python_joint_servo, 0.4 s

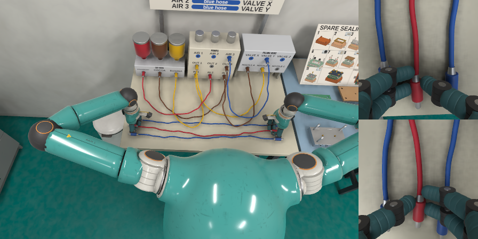R joints 89 95 -71 137 90 -78 61, 353 -285 17, 0 -2 -100, 100 7 0, 7, tips 0 -11 142, 12 12 144, -12 13 145. L joints 68 105 -54 133 93 -73 42, 358 351 17, 3 2 -100, -99 14 -2, 7, tips 0 11 143, 12 -12 145, -12 -14 145. Torso joints 415. Base. Camera -153 159 951, 51 -1 -86, 2 -100 2
right.servo_j([1.545, 1.651, -1.232, 2.397, 1.577, -1.365, 1.067])
right.gripper.move(0.007)
right.move_thumb(0.000, -0.011, 0.142)
right.move_index(0.012, 0.012, 0.144)
right.move_middle(-0.012, 0.013, 0.145)
left.servo_j([1.190, 1.836, -0.941, 2.324, 1.615, -1.275, 0.732])
left.gripper.move(0.007)
left.move_thumb(0.000, 0.011, 0.143)
left.move_index(0.012, -0.012, 0.145)
left.move_middle(-0.012, -0.014, 0.145)
torso.move(0.415)
base.move(0.000, 0.000, 0.000)

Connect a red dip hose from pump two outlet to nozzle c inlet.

right.servo_j([1.688, 1.702, -1.105, 2.399, 1.809, -1.515, 1.042])
right.gripper.move(0.000)
right.move_thumb(0.000, 0.002, 0.136)
right.move_index(0.012, 0.000, 0.140)
right.move_middle(-0.012, -0.001, 0.140)
left.servo_j([1.314, 1.911, -0.812, 2.332, 1.829, -1.433, 0.697])
left.gripper.move(0.000)
left.move_thumb(0.000, -0.004, 0.136)
left.move_index(0.012, 0.000, 0.141)
left.move_middle(-0.012, 0.000, 0.140)
